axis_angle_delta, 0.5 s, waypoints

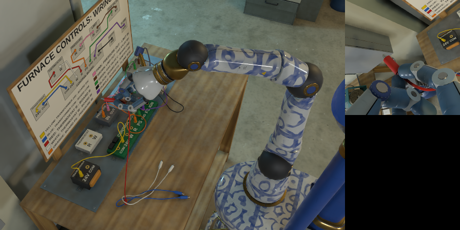R 524 179 1381, 71 33 -62, -56 -26 -78, 14, tips 0 29 102, 7 -1 142, -8 -1 142. Base. Camera 138 685 2071, 26 -58 -77, -91 -41 1

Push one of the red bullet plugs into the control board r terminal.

position: 0.0 -0.7 2.2; rotation: 0.14 -0.65 -0.75 0.1; gripper: 1.3; thumb: 0.0 0.0 0.0; index: -1.5 -0.1 -0.8; middle: 1.5 -0.1 -0.8
